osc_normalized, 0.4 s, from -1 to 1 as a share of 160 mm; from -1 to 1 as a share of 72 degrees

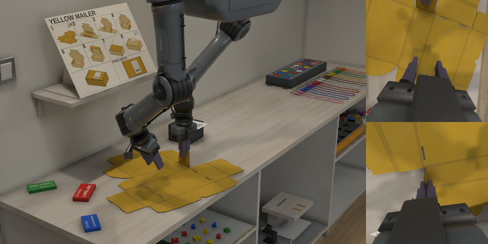R 322 -126 55, -1 0 -100, 14 99 0, 6. L 292 60 87, 0 -47 -88, -100 0 0, 47. Base. Camera -1129 1363 969, 65 -67 -35, -72 -70 -1

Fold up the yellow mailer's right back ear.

[0.187, 0.084, -0.002, 0.002, -0.005, 0.092, 0.35, -0.015, -0.004, 0.007, 0.000, 0.000, 0.000, 0.01, 0.000, 0.000, 0.000]
